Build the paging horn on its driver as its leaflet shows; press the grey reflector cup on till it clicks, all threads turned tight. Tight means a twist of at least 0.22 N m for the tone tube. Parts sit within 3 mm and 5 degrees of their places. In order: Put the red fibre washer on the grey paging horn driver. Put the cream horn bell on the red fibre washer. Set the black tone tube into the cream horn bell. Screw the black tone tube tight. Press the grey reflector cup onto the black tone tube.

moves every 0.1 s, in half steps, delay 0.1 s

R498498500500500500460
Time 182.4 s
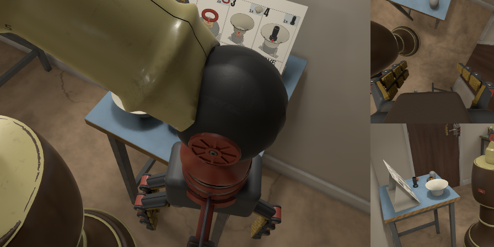C556 R507616282499600500599501483132e418499307

R502504513500498500460
R508516534500492500460
R517534560500486500500
R527550581500480500460
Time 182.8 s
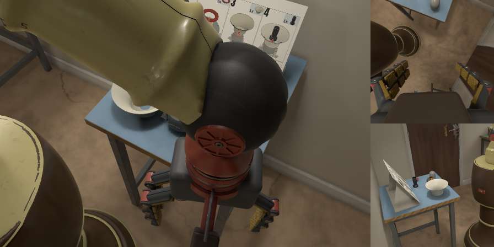C556 R509618286499600500599501487124e420500307

R533560592500476498460
R536564595500472498460
R536564595502470498500
R536564595502470498500
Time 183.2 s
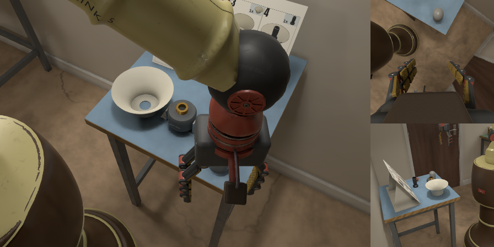C556 R516631303499600499600501504089e428503311

R536564595502468498500
R536564595502466498500
R539562593502466498500
R539562593502466498500
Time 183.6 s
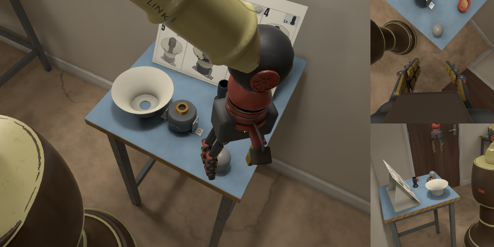C556 R524644322499600499597502526072e440510317

R538562595503466496500
R538562595503466496500
R538560595502466498500
R538558595502466498500
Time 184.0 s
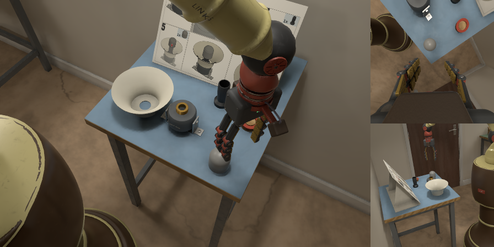C556 R532657341499600499588501548072e452519326

R538558597502468498500
R538558597503468496500
R538556597503470496500
R536554597502472498500
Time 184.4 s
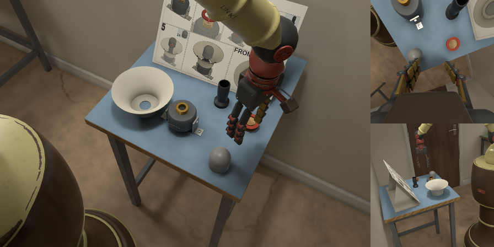C556 R540669361499600499575501566072e463530337

R533546590502476498500
R529540581502480498500
R522528563503484496500
R512520543503490496500
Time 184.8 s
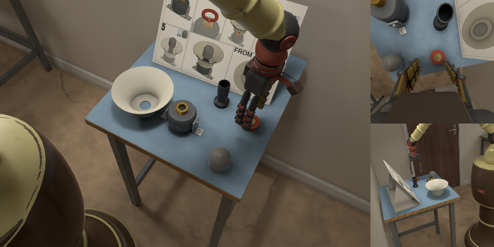C556 R547679378499600499564501577072e471543347

R504510521502494498500
hold
hold
R498496498500500498500
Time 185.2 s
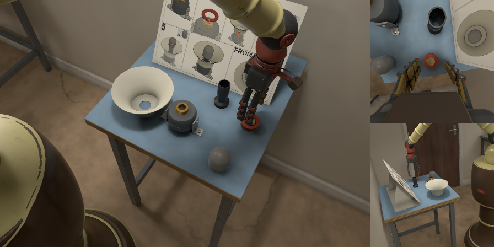C556 R548682383499600500561500580072e473547351

hold
R498496500
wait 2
R496494497
R496492497
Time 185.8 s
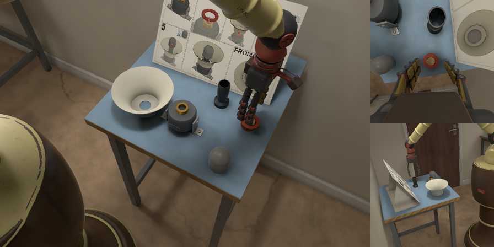C556 R549682383500600500561500580072e472547351

hold
hold
R498496498
hold
hold
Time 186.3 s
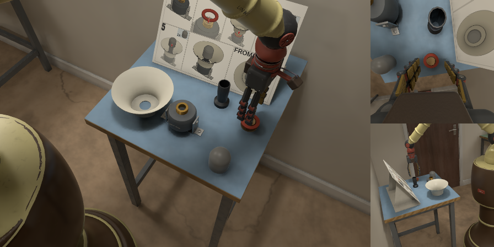C556 R548681383500600500561500580072e472546351

R497508495
R498522491
R496536489
R497540493500500500476
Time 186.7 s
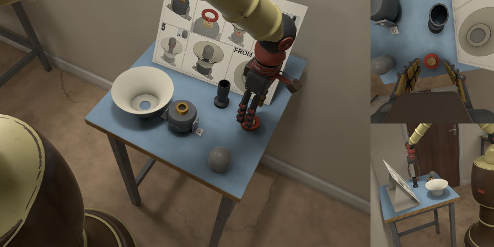C556 R548684382500600500561500580072e473548351

R497536495
R498524498
R498508498
hold
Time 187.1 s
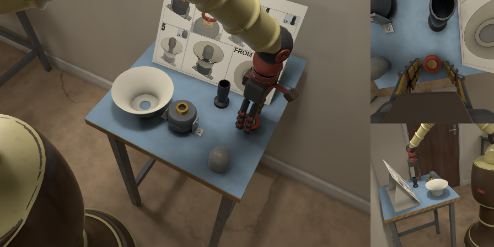C556 R549691381500600500561500580066e475552351

hold
R498496500
hold
R498496500500500500493
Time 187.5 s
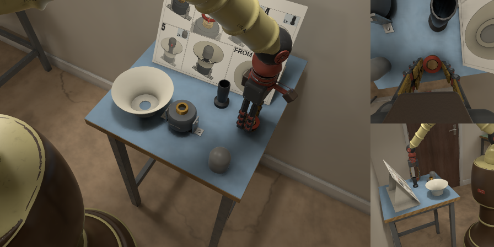C556 R548691381500600500561500580054e475553351

R498496498
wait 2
R494472499
R488444500
R467416500
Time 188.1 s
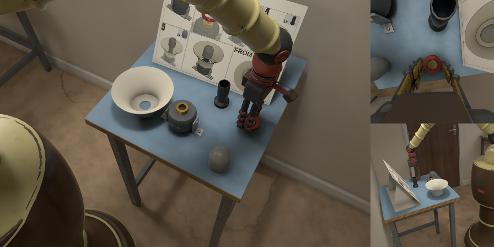C556 R548691381500600500561500580053e475552351

R440410496
R415414498
R398426498
R388446500
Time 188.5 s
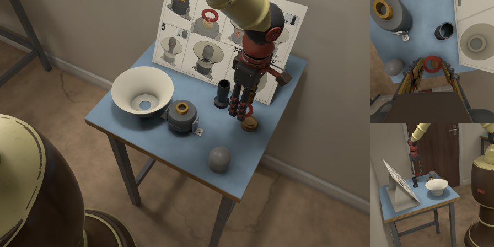C556 R538674381501600500561499580053e464536349

R384460500
R378478500
R380490501
R392506499
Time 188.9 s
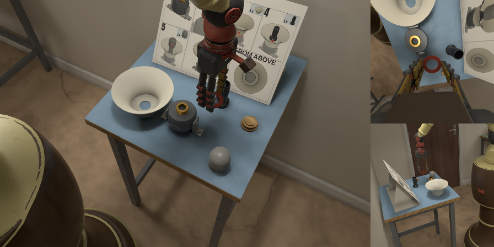C556 R516666381501600500561499580053e449523347

R413518499
R443526499
R469528500
R490516498
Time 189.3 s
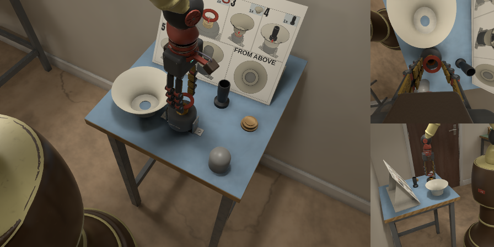C556 R498669382500600500561500580053e441519347

hold
hold
hold
hold
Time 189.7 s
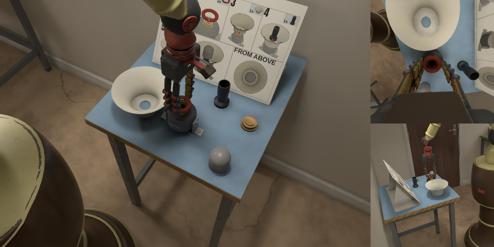C556 R497672382500600500561500580053e442520348

R498500498
R500504498
R501506496
R501508496
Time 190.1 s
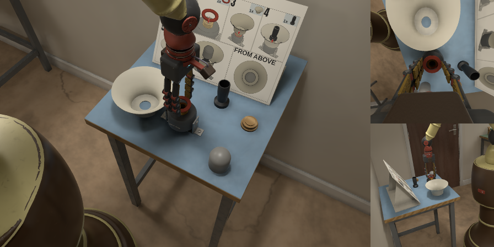C556 R497672382500600500561500580053e442521348

R499508496
R498510498
R498508498
R498508498
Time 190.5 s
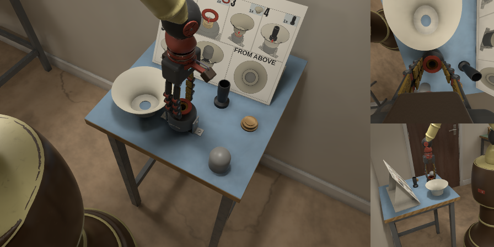C556 R498674381500600500561500580053e444522349

R498508500
R496508499
R496506499
hold
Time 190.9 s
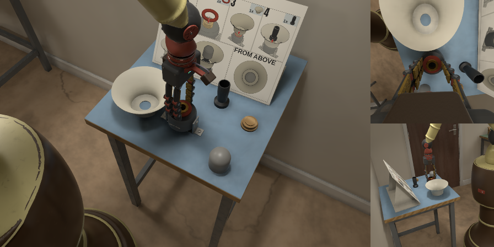C556 R498677381500600500561500580053e445523349

hold
hold
R498496498500500500512
hold
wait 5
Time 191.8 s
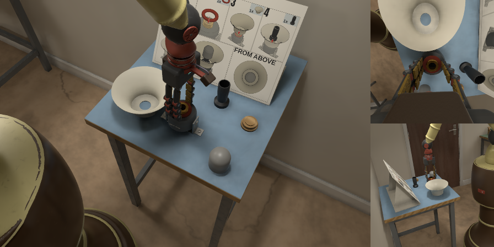C556 R498677381500600500561500580053e445524349

hold
hold
hold
hold
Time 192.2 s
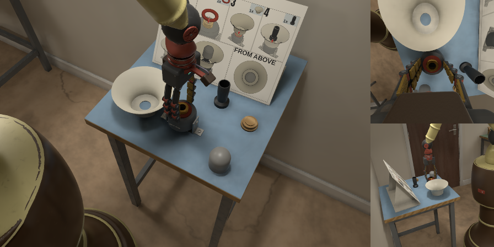C556 R498677381500600500561500580066e445524349

hold
R496474499502504498460
R490450498503508494500
R473432501507516487500
R448436504508522481500
